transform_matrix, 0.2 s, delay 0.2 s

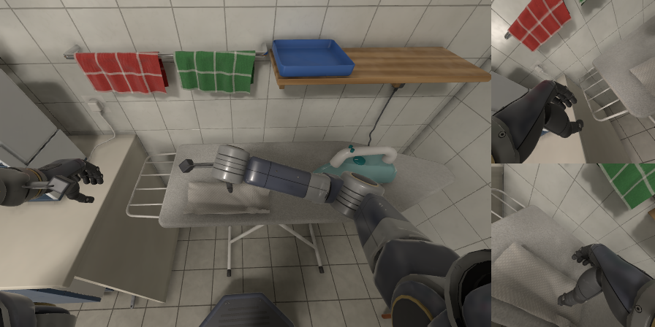R 483 19 991, 4 -1 -100, 100 -3 4, 84, tips 15 -3 125, 21 96 126, 4 97 126, -12 96 121, -27 97 106. L 408 371 1062, 8 -1 -100, -100 0 -8, 37, tips 15 -21 124, 21 -73 125, 4 -73 125, -13 -73 122, -28 -74 109. Base. Camera 110 -3 1494, 64 -4 -77, -7 -100 0
right matrix: 0.033 0.999 0.042 0.483 0.999 -0.033 -0.007 0.019 -0.006 0.042 -0.999 0.991; gripper: 0.084; thumb: 0.015 -0.003 0.125; index: 0.021 0.096 0.126; middle: 0.004 0.097 0.126; ring: -0.012 0.096 0.121; little: -0.027 0.097 0.106
left matrix: 0.003 -0.997 0.081 0.408 -1.000 -0.004 -0.006 0.371 0.006 -0.081 -0.997 1.062; gripper: 0.037; thumb: 0.015 -0.021 0.124; index: 0.021 -0.073 0.125; middle: 0.004 -0.073 0.125; ring: -0.013 -0.073 0.122; little: -0.028 -0.074 0.109
base: 0.000 0.000 0.000

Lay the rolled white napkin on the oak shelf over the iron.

right matrix: 0.044 0.999 0.030 0.486 0.999 -0.044 -0.001 0.024 0.001 0.030 -1.000 0.955; gripper: 0.073; thumb: 0.015 0.010 0.126; index: 0.021 0.090 0.127; middle: 0.004 0.094 0.126; little: -0.027 0.097 0.107
left gripper: 0.036; middle: 0.004 -0.072 0.125; little: -0.028 -0.075 0.109
